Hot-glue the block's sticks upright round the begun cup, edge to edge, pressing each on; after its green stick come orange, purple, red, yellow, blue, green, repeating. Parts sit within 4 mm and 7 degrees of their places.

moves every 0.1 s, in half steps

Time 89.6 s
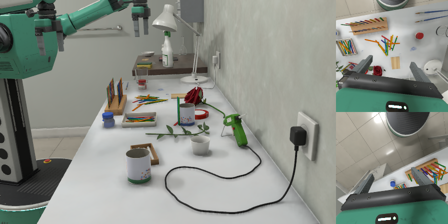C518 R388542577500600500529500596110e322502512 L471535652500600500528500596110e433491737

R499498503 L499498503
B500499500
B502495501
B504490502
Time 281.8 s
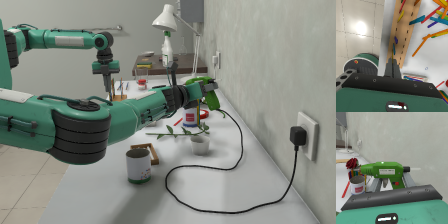C518 R535566511569502572568463436055e462554385 L435589600500600505600500503001e342529610

L499482503495500499500
L498462501496500500500
L499440498e506506503
L496414498500502500500e508510502
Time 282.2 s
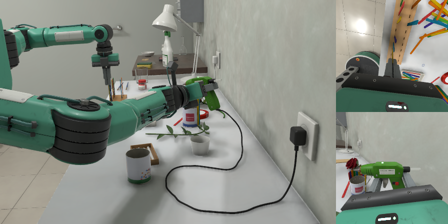C518 R535566511569502572568463436055e462554385 L435579600500600502600500502001e342530610

L498396497500506500500e515510505
L500388496500510500500
L506392490500514500500
L528418468500516500500
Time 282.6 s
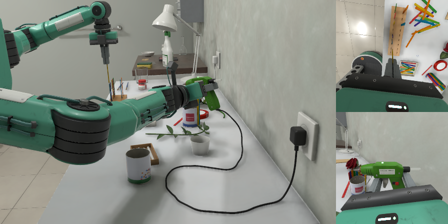C518 R535566511569502572568463436055e462554385 L436556599501600501600499494001e347531611

L552446442500518500500
L570472425501516502500
L576488419500516500500
L575494418500516500500
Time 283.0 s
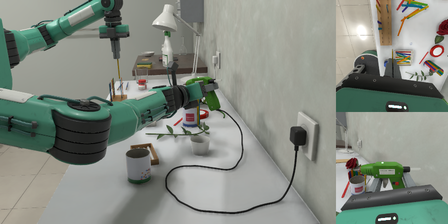C518 R535566511569502572568464436055e462554385 L451551583501600501598500481001e366528613

L575492418498516501500
L576492419498516501500
L576494419499516498500
L575494418499514498500e605488474
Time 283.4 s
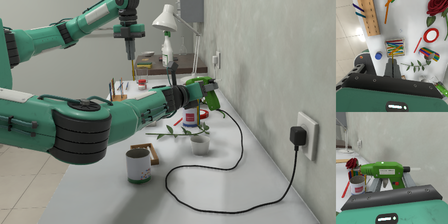C518 R535566511569502572568463436055e462554385 L468550565500600501595500470001e390527610

L573492419499514498500e604486468
L573492419499516498500e601488463
L576492419500516500500e600488457
L576492419500516500500
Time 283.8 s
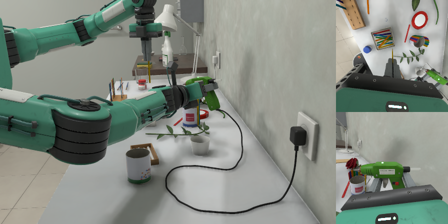C518 R535566511569502572568463436055e462554385 L485549547500600500591500459001e412524602

L573492419499516498500
L573494419499514498500e581474444
L572494421501514497500e576468440
L565492433501514497500
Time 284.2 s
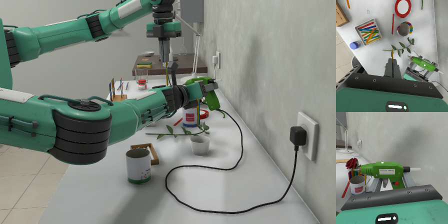C518 R535566511569502572568463436055e462554385 L501548530500600500586500449001e430519589

L554494446500512500500
L542496464500508500500
L528496477499504498500
L514496488
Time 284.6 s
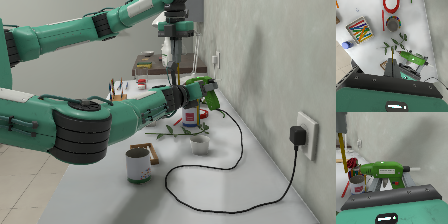C518 R535566511569502572568463436055e462554385 L510548523500600500583500444001e440518580

hold
L496498498
hold
hold
hold
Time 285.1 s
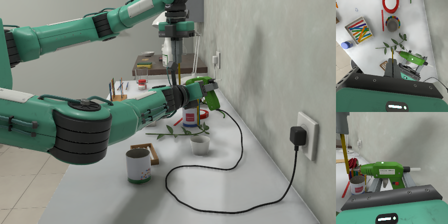C518 R535566511569502572568463436055e462554385 L510548523500600500583500444001e440518580

L503502494
L510508490
L510510490
L503508494
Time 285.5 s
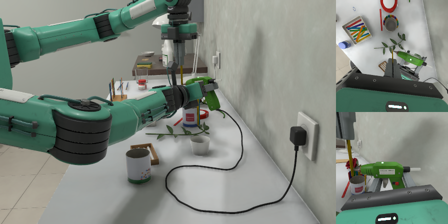C518 R535566510569502572568464436055e462554385 L512550521500600500583500444001e442518578

L499504498
hold
hold
R498496497500500500491
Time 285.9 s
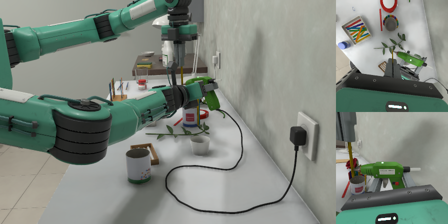C518 R535566511569502572568463436055e462554385 L512551521500600500583500444001e441519578

hold
hold
R497498499
R497498499500500500503
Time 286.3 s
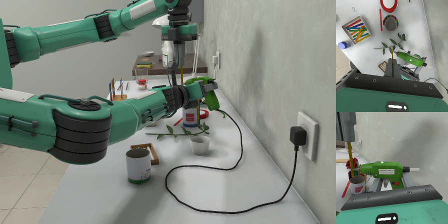C518 R535566510569503572568463436054e462553385 L512551521500600500583500444001e441519578

L498508497
L498518497
L497526499
L497528499
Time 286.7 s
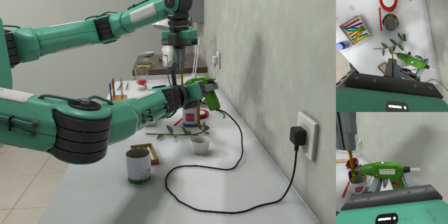C518 R535566511569503572568463436056e462553385 L512555521500600500583500445001e441521579

L496524498
L498518497502502499500
L499510498e504498495
L498502497500500500500
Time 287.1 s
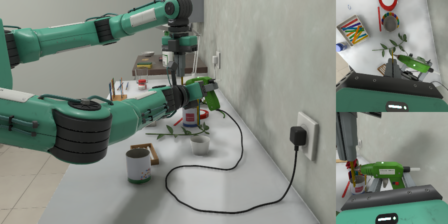C518 R535566511569503572568464436056e462553385 L512559521500600500583500444001e441522579

hold
R497494499502500499490 L497496499
hold
R496498498500500500500
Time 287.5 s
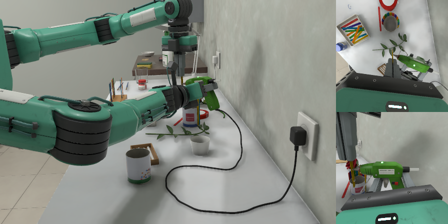C518 R535566511570502572568464436053e462554385 L512559522500600500583500444001e441522580

hold
R497496499500500500503 L498498497
L498502497
L496504500
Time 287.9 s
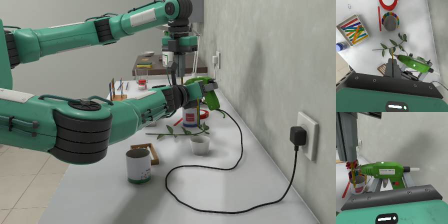C518 R535566511570502572568464436056e462553385 L512560521500600500583500444001e441522579

R498498497 L485504513500498500500
L477502532500494500500
L477496564500486500500
L481496587500476500500
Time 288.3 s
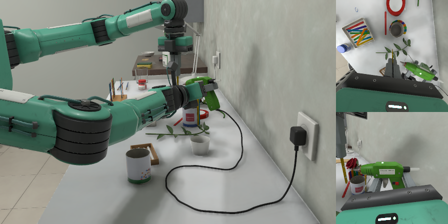C518 R535566511570502572568464436056e462554385 L508560532500600500587500451001e436523585

L487516593500470500500
L490542579500468500500e461514532
L496570546498470501500
L502586515500474500500
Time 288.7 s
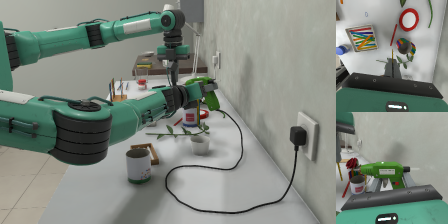C518 R535566511570503572568464436056e462554385 L507569546500600499595500470001e427527593

L509580499500484500500
L511564496500492500500
L513544495
L511532496
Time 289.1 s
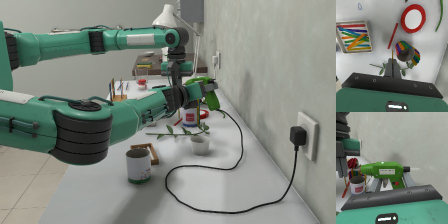C518 R535566511570502572568464436056e462554385 L510585546500600499597500477001e428533592

L508516498
hold
hold
hold
hold
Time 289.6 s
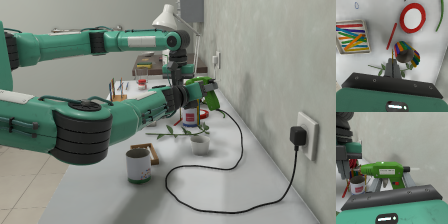C518 R535566511570502572568464436056e462554385 L511587546500600499597500477001e429534591

L502496499500516500500
L504496500502532499500
L504498500502524499500
L503500498500510500500
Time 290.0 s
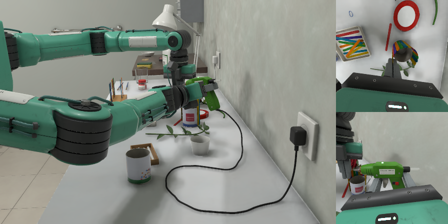C518 R535566511570502572568464436056e462554385 L512587546500600500593500463001e430534591

L502502499500508500500
L499504503500510500500
L499506503500508500500
L499508503
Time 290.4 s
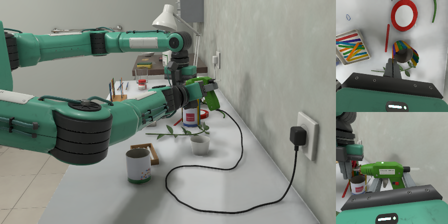C518 R535566511570502572568464436056e462554385 L513588547500600499590500457001e430534590

L498508501500496500500
L500506500500488500500
L502504499500484500500
L501504497502482499500
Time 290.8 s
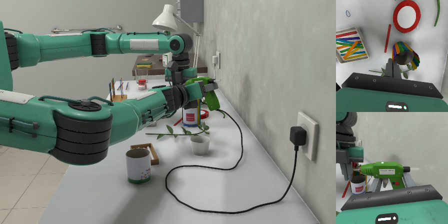C518 R535566511570502572568464436056e462554385 L513590547499600499594500465001e430535590

L499502498502482499500
L499500498500486500500
L500498500500492500500
L499498498500498500529
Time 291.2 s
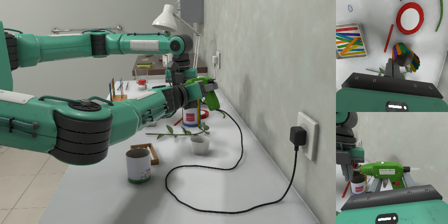C518 R535566511570502572568464436056e462554385 L513591547500600500596500474001e430536590

hold
hold
hold
L499498498
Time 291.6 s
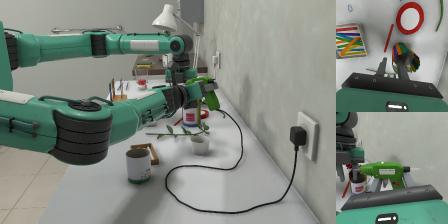C518 R535566511570502572568464436056e462554385 L513591547499600499596500474030e430536590

L502504503502496499500
L504514507502494499500
L502530508
L501542506
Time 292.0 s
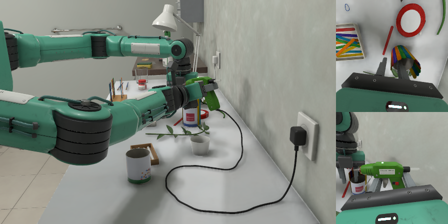C518 R535566511570502572568464436056e462554385 L514596549500600500597500476030e431537590

L499536503e502512496
L499522498e502506496
L498510497e504504495
Le504504495
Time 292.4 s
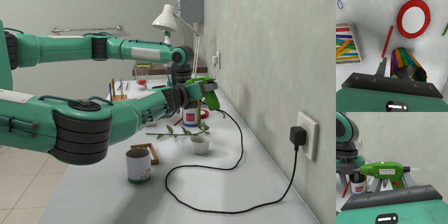C518 R535566510570502572568464436056e462554385 L515601549500600500597500476030e431539589

hold
hold
L497496499502498499477
hold
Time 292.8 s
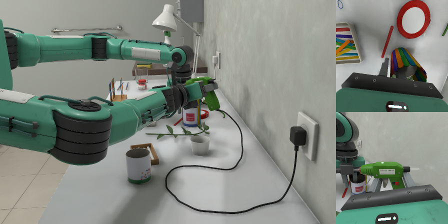C518 R535566511570502572568464436056e462554385 L515601549500600501597500477009e431539589

L497496499500500500500
hold
hold
L498498501500506500500
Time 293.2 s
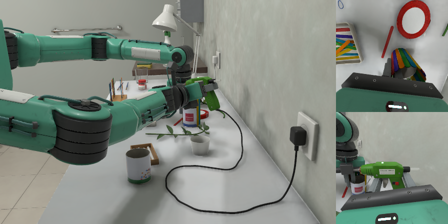C518 R535566511570502572568464436056e462554385 L514601549500600500597500476006e431539589

L499498503500514500500
L498498504500518500500
L497498502500518500500
L497498502500516500500
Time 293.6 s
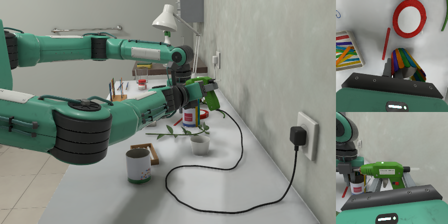C518 R535566511570502572568464436056e462554385 L514601550500600500593500464006e430539590

L498496501500514500500
L498496501500510500500
hold
hold
hold
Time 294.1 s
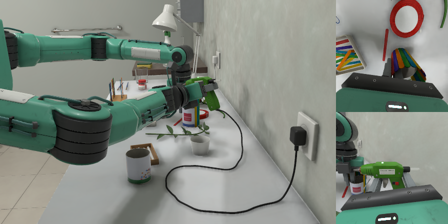C518 R535566511570502572568464436056e462554385 L514601550500600500591500459006e430539590

L499498498502500499514
hold
hold
hold
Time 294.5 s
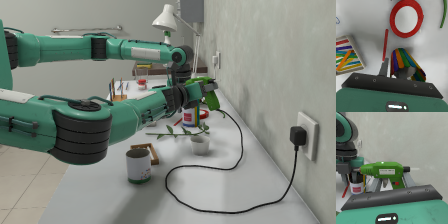C518 R535566511570502572568464436056e462554385 L515601550500600501591500459020e430539590

L496488498
L496474498
L499450498
L499420498
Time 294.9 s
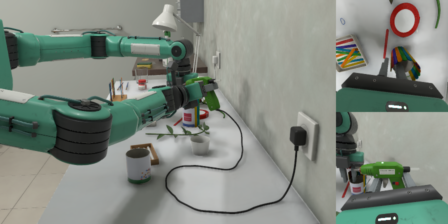C518 R535566511570502572568464436056e462554385 L514596550500600501591500459020e430537590

L494400501500496500500
L489392504500490500500
Re500500504 L466412517500488500497e479466516
L433450541502486499500
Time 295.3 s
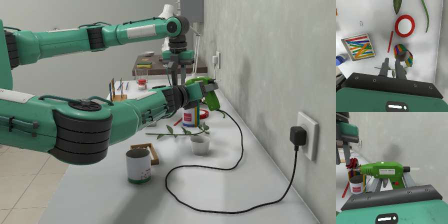C518 R535566510570502572568464436055e462554385 L512575552501600501593500464019e427530592

L411484558502486499500
L405496564500488500500
L404498562501488502500
L403498560501488502500
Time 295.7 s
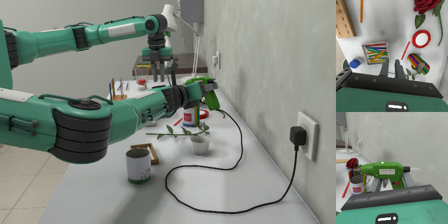C518 R535566511570502572568464436055e462553385 L490573568501600502597500474017e407530604

L404498562501488502500
L404498562503488501500
L406498561503488501500
L404498562500488500500
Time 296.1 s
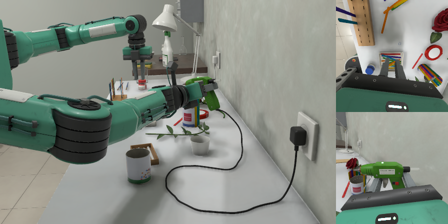C518 R535566511570502572568464436055e462553385 L469573582501600503599500483017e385530611

L404498562500488500500
L404498562501488502500
L404498562503488501500
Re500500504 L404498562503488501500e398504492
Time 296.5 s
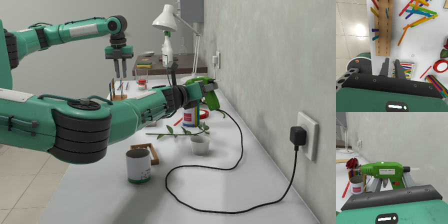C518 R535566511570502572568464436055e462554385 L449573597501600504600500493017e360529613

L412506555503488501500e408506488
L424520548500486500500e423504487
L446528534500490500500
L474532515501494502500
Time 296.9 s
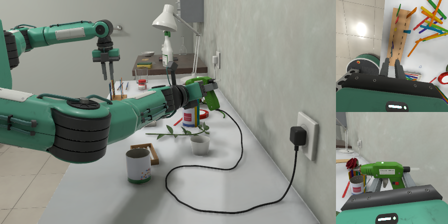C518 R535566511570502572568464436055e462553385 L435578606500600504600499501017e342530610

L495524503501496502500
hold
L499500498
hold
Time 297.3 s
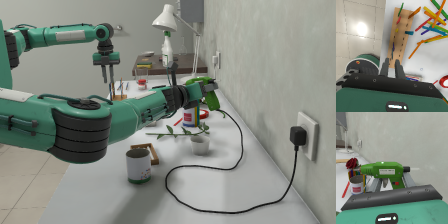C518 R535566511570502572568464436055e462553385 L435581606500600505600500502017e342530610

hold
hold
L498512497502500499500e503482501
L498528497e503482501
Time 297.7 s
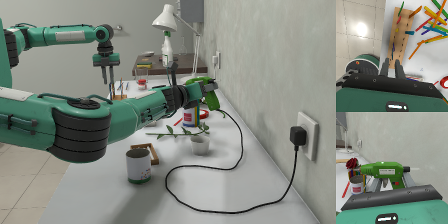C518 R535566511570502572568464436055e462553385 L435583606500600505600500502017e341528610

L498536497
L499534498502498499500
R499496498 L499518498
hold
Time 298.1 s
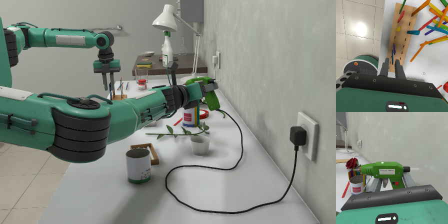C518 R535566511570502572568464436055e462553385 L435589606500600506600500503017e342527610

hold
L497498499500500500483
hold
hold
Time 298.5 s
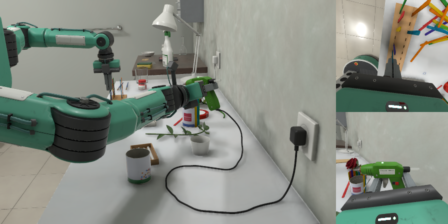C518 R535566511570502572568464436055e462553385 L435589606500600506600500503001e342527610

hold
L498496497
L497492499497500499500
L498484504493500500500
L498464501
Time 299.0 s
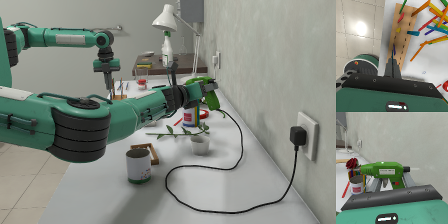C518 R535566511570502572568464436055e462553385 L435588607500600503600500503001e341527610

L497442499
L498418497500502500500
L498400497500504500500e512508505
L498392497500508500500e520512507
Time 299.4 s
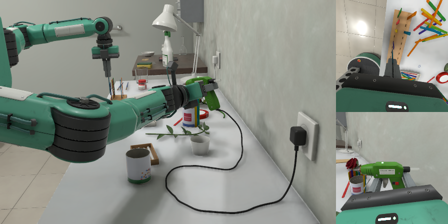C518 R535566511570502572568464436055e462553385 L435574607500600502600500502001e342528610

L501396495500512500500
L521416472500514500500
L543438447498516501500
L560464431498516501500
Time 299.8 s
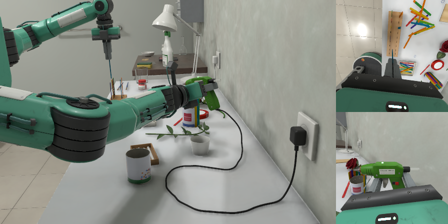C518 R535566511570502572568464436055e462553385 L439553601501600502600500491001e352528612

L568486422500516500500
L569494419500516500500
L568494417500514500500
L568494417500514500500
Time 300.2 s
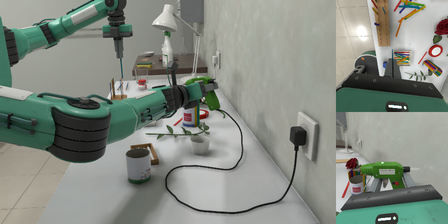C518 R535566511570502572568464436055e462553385 L454551584500600502598500480001e371527613

L570494418500514500500
L570494418499514498500
L569494419499514498500
L567492420499514498500e597488472
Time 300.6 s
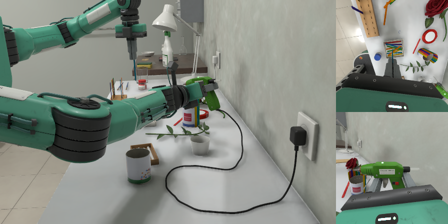C518 R535566511570502572568464436055e462553385 L470550566500600501595500469001e393526609

L569492419500514500500e597486467
L569492419500516500500e598494462
L569494419500516500500e594496455
L567494420499514498500e589488451
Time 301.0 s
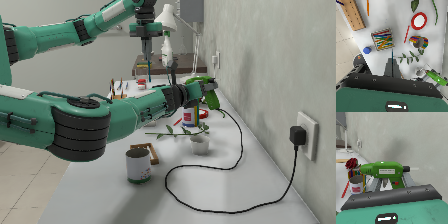C518 R535566510570502572567464436055e462553385 L485549548500600501591501459001e414524601

L567492420499514498500e583476448
L567492420499514498500e577476446
L564494424499514498500e578486439
L559494434500512500500e565492444
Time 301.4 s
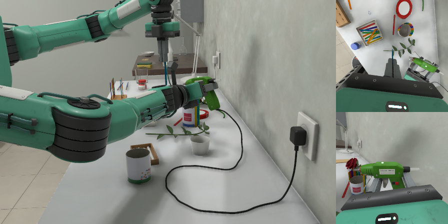C518 R535566510570502572567464436055e462553385 L500548531500600501586500449001e432519589

L551496448500510500500e553496451
L537496465499506498500e540496461
L525498479499504498500
L512496489
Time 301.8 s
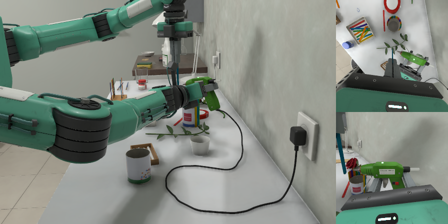C518 R535566511570503572568464436055e462553385 L509548523500600500583500444001e440518580

hold
hold
hold
hold
